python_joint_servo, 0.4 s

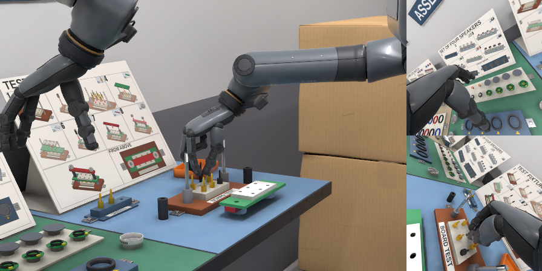R joints -12 44 5 97 66 -50 -33, 478 -459 66, 7 3 -100, 92 38 7, 2, tips 17 37 124, 24 55 125, 6 57 125, -13 42 57. L joints 83 35 -85 82 -126 63 -104, 606 -30 216, 0 0 -100, -100 1 0, 96, tips 17 13 122, 29 -106 123, 6 -107 125, -18 -107 121. Torso joints 777. Camera 181 862 419, 21 -96 -20, -98 -21 -3
right.servo_j([-0.215, 0.776, 0.086, 1.694, 1.146, -0.874, -0.568])
right.gripper.move(0.002)
right.move_thumb(0.017, 0.037, 0.124)
right.move_index(0.024, 0.055, 0.125)
right.move_middle(0.006, 0.057, 0.125)
right.move_ring(-0.013, 0.042, 0.057)
left.servo_j([1.446, 0.613, -1.475, 1.435, -2.201, 1.104, -1.823])
left.gripper.move(0.096)
left.move_thumb(0.017, 0.013, 0.122)
left.move_index(0.029, -0.106, 0.123)
left.move_middle(0.006, -0.107, 0.125)
left.move_ring(-0.018, -0.107, 0.121)
torso.move(0.777)

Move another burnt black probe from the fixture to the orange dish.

right.servo_j([-0.181, 0.833, 0.158, 1.614, 1.228, -0.853, -0.715])
right.gripper.move(0.000)
right.move_thumb(0.017, 0.044, 0.121)
right.move_index(0.024, 0.052, 0.124)
right.move_middle(0.006, 0.052, 0.122)
right.move_ring(-0.013, 0.041, 0.058)
left.servo_j([1.446, 0.611, -1.475, 1.433, -2.200, 1.104, -1.823])
